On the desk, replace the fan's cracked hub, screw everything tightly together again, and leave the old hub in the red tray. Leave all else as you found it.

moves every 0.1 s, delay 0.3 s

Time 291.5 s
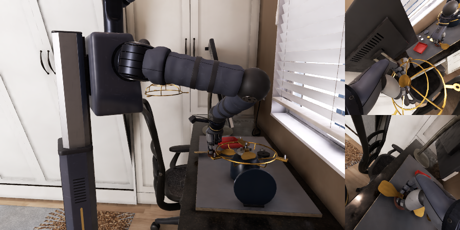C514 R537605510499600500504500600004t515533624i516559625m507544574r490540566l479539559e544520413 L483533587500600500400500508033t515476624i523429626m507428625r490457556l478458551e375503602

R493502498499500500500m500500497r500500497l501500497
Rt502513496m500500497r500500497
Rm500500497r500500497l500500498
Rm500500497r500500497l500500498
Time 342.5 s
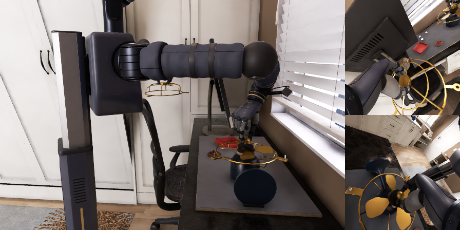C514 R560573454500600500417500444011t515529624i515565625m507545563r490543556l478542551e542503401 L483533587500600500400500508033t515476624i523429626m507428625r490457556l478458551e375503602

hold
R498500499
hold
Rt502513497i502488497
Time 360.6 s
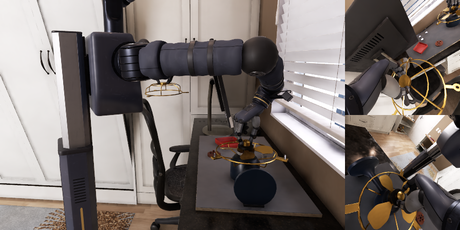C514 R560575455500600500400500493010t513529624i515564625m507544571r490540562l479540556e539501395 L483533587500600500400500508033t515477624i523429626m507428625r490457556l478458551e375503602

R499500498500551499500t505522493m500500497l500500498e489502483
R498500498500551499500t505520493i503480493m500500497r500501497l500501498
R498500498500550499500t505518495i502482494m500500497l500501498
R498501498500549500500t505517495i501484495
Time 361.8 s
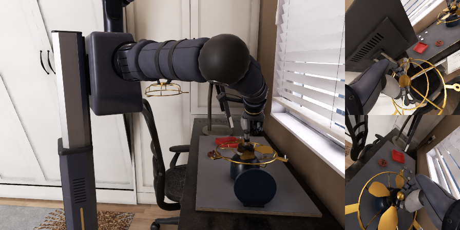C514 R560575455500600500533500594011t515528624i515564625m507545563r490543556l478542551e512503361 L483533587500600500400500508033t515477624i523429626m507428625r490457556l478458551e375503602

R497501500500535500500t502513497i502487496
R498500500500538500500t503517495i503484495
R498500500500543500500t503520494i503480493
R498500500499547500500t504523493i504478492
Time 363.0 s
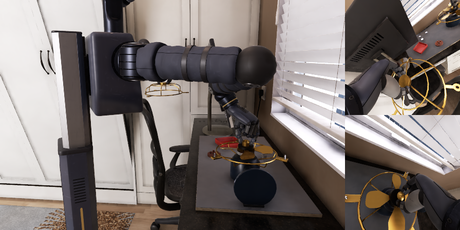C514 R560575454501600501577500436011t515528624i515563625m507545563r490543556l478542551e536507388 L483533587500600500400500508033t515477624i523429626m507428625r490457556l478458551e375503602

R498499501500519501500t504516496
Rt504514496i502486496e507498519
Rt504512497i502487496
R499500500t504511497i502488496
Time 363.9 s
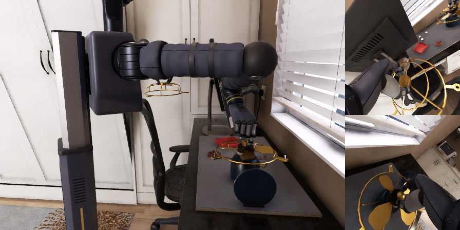C514 R560575455500600500527500404011t515528624i515564625m507545563r490543556l478542551e542503401 L483533587500600500400500508033t515477624i523429626m507428625r490457556l478458551e375502602

R498500500499467500500t500496500i500503500
R498501499500456501500t500496500i500505500m500499504r500499504l501498502
R497502497500451501500m500499506l500499503
R498500498500449500500i500502500m500500506r500498507l500498506
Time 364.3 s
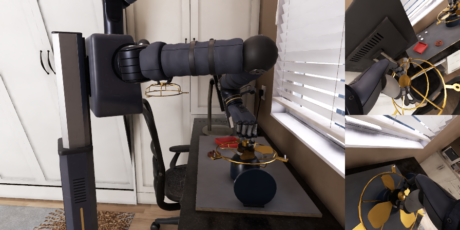C514 R560575455500600500541500409015t515526624i515568625m507545563r490543556l478542551e541499401 L483534587500600500400500508033t515477624i523429626m507428625r490457556l478458551e376504602

R498500499500449499500m499500506l500499504
R498501499500449499500m499500505r499501503
R498501498500449500500m500500502r500500502l501500502
R498501497500449500500m500500502r500500502
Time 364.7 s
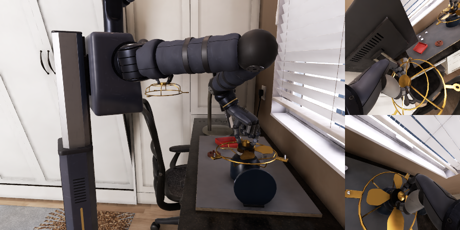C514 R560575455499600500591501458020t515522624i515572625m507544568r490542560l478540554e535498387 L483533587500600500400500508033t515477624i523429626m507428625r490457556l478458551e375503602

R498501497501454500500m500500502
R499501498501460500500r500499501l500500501
R499501499501464501500r500499501l500500501
R499501499501467501500e511490509
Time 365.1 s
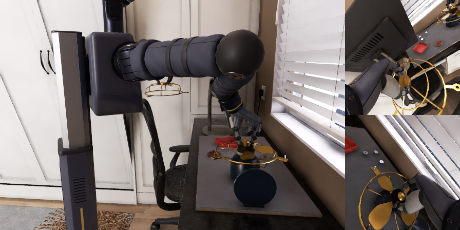C514 R560575455500600499594501534021t515522624i515572625m506544572r490541565l479539558e520501367 L483533587500600500400500508033t515477624i523429626m507428625r490457556l478458551e375503602

R498500498501469500500
R498500497500471499500e521494517
R498501498500471500500e525500519
R497502499500469500500
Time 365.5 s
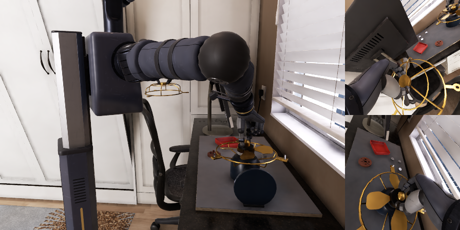C514 R560576455499600500562501579021t515522624i515572625m506543574r490540566l479539559e512502361 L483533587500600500400500508033t515477624i523429626m507428625r490457556l478458551e375503602

R497501500500467500500
R497500500500464500500
R497500500500459500500
R497500499500453500500 Lt502482496
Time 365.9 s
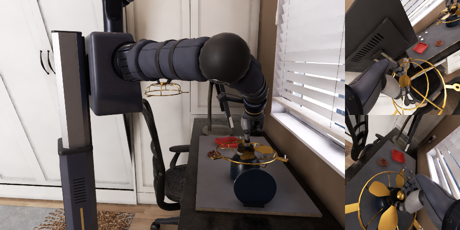C514 R560575454500600500522500598021t515522624i515572625m506543574r490540566l479539559e513503362 L483533587500600500400500508033t515477624i523429626m507428625r490457556l478458551e375503602

R497500499500450501500
R497500499500449501500e545501556
R497500499500449500500
R498500499500449499500
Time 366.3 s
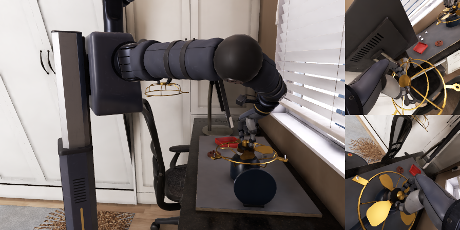C514 R560575455501600500461501592021t515522624i515572625m506543574r490540566l479539559e522503370 L483533587500600500400500508033t515477624i523429626m507428625r490457556l478458551e375503602

R498501499499448500500e534502562
R498500498499448500500
R499500498499449499500e524499556
R498501498499453499500
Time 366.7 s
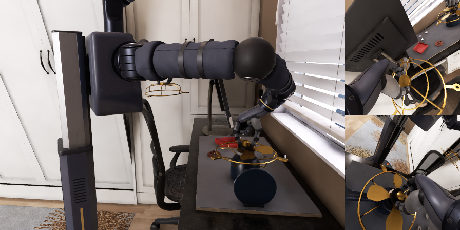C514 R560575455500600501408500539021t515522624i515572625m506543574r490540566l479539559e534503385 L483533587500600500400500508033t515477625i523429626m507428625r490457556l478458551e375503602

R498500498499462499500
R498500498499474500500
R499500498499487500500
R499501499
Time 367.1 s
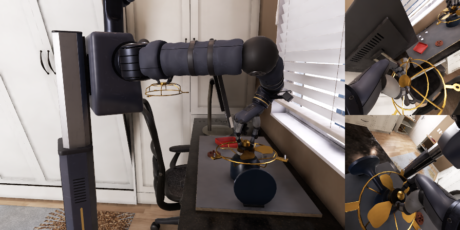C514 R560575455500600501409500459021t515522624i515572625m506543574r490540566l479539559e542500401 L483533587500600500400500508033t515477625i523429626m507428625r490457556l478458551e375503602

hold
hold
R498501498t500504500i500495500
hold
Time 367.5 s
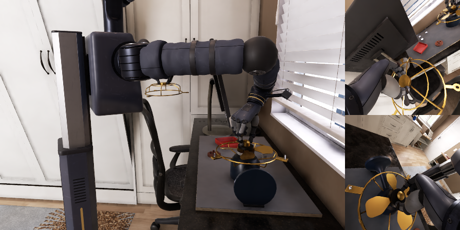C514 R560575455499600500418500443021t515522624i515572625m506543574r490540566l479539559e542500403 L483533587500600500400500508033t515477625i523429626m507428625r490457556l478458551e375503602

R498501498500501500500t500504500i500495500
Rt500503500i500495500
R498500499500501499500t500503500
R498500499500503499500t501504499i501495498
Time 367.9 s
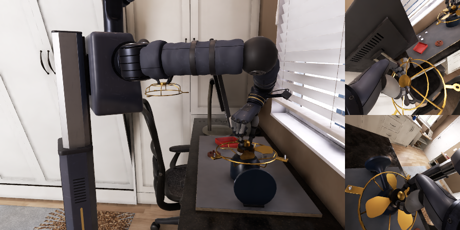C514 R560575455500600500417500444015t515525624i515568625m506543574r490540566l479539559e542500403 L483533587500600500400500508033t515477625i523429626m507428625r490457556l478458551e375503602

R498500499500512500500t501514496i502485495m500500498r500500498l500500498
R498501499500522500500t502524492i504476491m500500497r500500497e505507514
R499500499500535500500t503527490i504474490m500500497r500500497l501500497
R499500498500546500500i504474490m500500497r500500497e499508497 Le526501513
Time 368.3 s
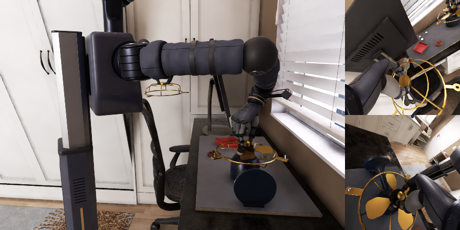C514 R560575455500600500415500448013t515527624i515566625m506544574r490540566l479539559e542501402 L483533587500600500400500508033t515477625i523429626m507428625r490457556l478458551e375503602

R498500498500550500500t505526491m500500497r500500497l501501498
R498500498500550499500m500500497r500500497l500500498
R498500498500551499500t506525491i504476491m500500497r500500497l500500498e491505484 Le526502514
R499500498500551500500t506522492i504479492m500500497l500500498
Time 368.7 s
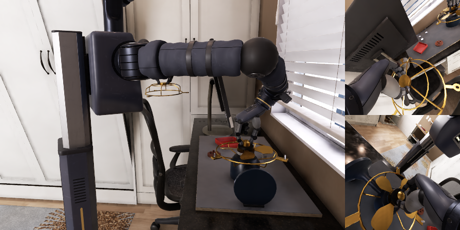C514 R560575455500600500401500512010t513529624i515564625m506544570r490540562l479540556e538502391 L483533587500600500400500508033t515477625i523429626m507428625r490457556l478458551e375502602

R499500498500551500500t505520494i503481494m500500497r500501497l500501498
R498500498500550499500t505518495i503483495m500500497l500501498e486501483
R498500498500549499500t504517495i502484495
R497500498500548499500t504514496i502486496m500501498r499501499l500501499
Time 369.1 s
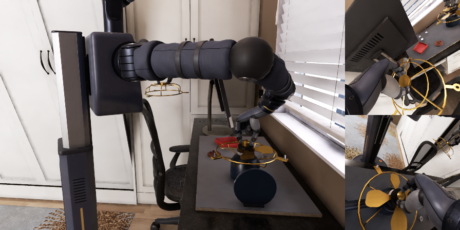C514 R560575455499600500438500578010t514529624i516564625m506544566r490540558l479540553e527503375 L483533587500600500400500508033t515477625i523429626m507428625r490457556l478458551e375503602

R497501498500542500500t503512497i501488496l500501499
R497501498500536500500r500501499
R497501498499533500500t503515496i502486496r500502499
R497501499499532500500t504517495i503483495
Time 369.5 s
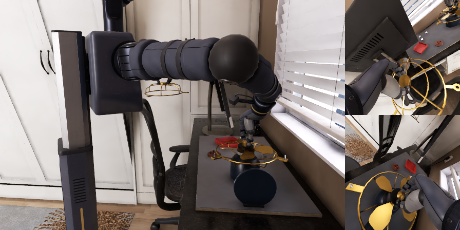C514 R560575455500600500496500600011t515528624i515565625m506545563r490541557l478541551e518503366 L483533587500600500400500508033t515477625i523429626m507428625r490457556l478458551e375502602

R497501499500532500500t503519494i503481494
R497501499500532500500
R497501499500533500500t504520494i503481494
R497501499500535500500t504519495
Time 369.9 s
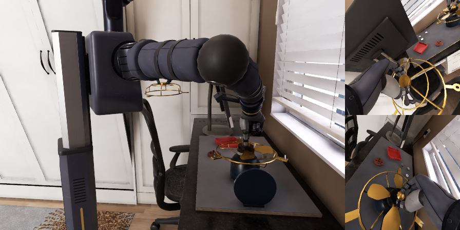C514 R560575455500600500550500587011t515529624i515564625m507545563r490543556l478542551e511504360 L483533587500600500400500508033t515477625i523429626m507428625r490457556l478458551e375502602

R498500500500538500500t504517495i503482494
R498501500499543500500t503515496i502483495
R498501500499547500500t503514496i502485496
R498501500499550500500t503512496i502487496e550502552
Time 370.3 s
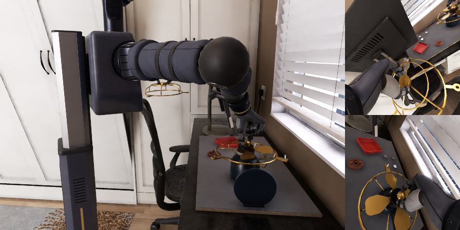C514 R560575454499600500587500550011t515529624i516565625m507545563r490543556l478542551e514505363 L483533587500600500400500508033t515477625i523429626m507428625r490457556l478458551e375502602

R498501500499552500500t502511497i501489497
R498500500499552500500t503509498i501491498e544502561
R498500500499551500500t503512497i501490497
R498500500499551501500t503513497i502489497
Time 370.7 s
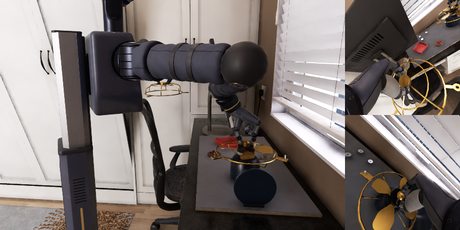C514 R560575454500600501599500488011t515528624i516564625m507545563r490543556l478542551e525506373 L483533587500600500400500508033t515477625i523429626m507428625r490457556l478458551e375502602

R498501500499551501500t503512497i501490497e523505549
R498500500499543501500i501491497e519491544
R498500501499532501500e515486537
R498500500500519501500t504513497
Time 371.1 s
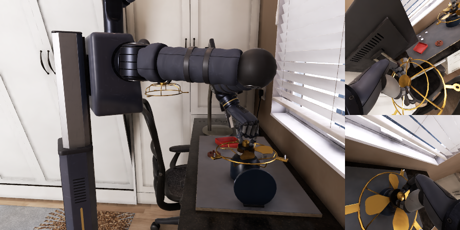C514 R560575454500600501563500422011t515528624i516564625m507545563r490543556l478542551e538508391 L483533587500600500400500508033t515477625i523429626m507428625r490457556l478458551e375503602

Rt504515496i502488496
R497500499500502500500t504517495i502484495
Rt504518495i503483495
Rt504519494i503483494
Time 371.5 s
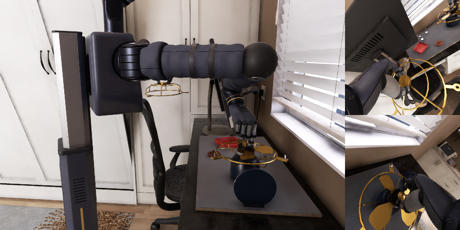C514 R560575455500600500527500404011t515528624i515564625m507545563r490543556l478542551e542504401 L483533587500600500400500508033t515477625i523429626m507428625r490457556l478458551e375503602

hold
Rt503517495i501484495
Rt502510497i501490497e505499514
Rt500502500i500498500
Rt500499500i501501500e505496516 Le526501513
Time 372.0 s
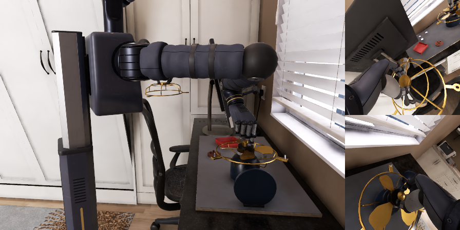C514 R560575455500600500527500404010t516529624i516564625m507545563r490543556l478542551e542504401 L483533587500600500400500508033t515477625i523429626m507428625r490457556l478458551e375503602

Rt500498500i500502500
Rt500497500i500503500
Rt500494500i500506500m500500502r500499501l500499501
Rt500495500m500499506r500499502
